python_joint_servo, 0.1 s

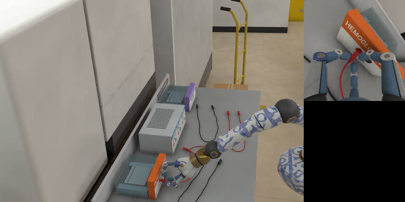R joints -56 51 -33 84 33 2 80, 700 358 51, 78 20 -59, 32 -94 11, 22, tips 0 -19 132, 16 10 132, -17 9 132. Torso joints 509. Base. Camera 326 1571 1109, 28 -84 -47, -96 -28 -7
arm.servo_j([-0.973, 0.884, -0.580, 1.457, 0.583, 0.028, 1.389])
arm.gripper.move(0.022)
arm.move_thumb(0.000, -0.019, 0.132)
arm.move_index(0.016, 0.010, 0.132)
arm.move_middle(-0.017, 0.009, 0.132)
torso.move(0.509)
base.move(0.000, 0.000, 0.000)

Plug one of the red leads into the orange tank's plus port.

arm.servo_j([-0.991, 0.883, -0.579, 1.486, 0.589, 0.005, 1.393])
arm.gripper.move(0.021)
arm.move_thumb(0.000, -0.018, 0.132)
arm.move_middle(-0.017, 0.008, 0.133)
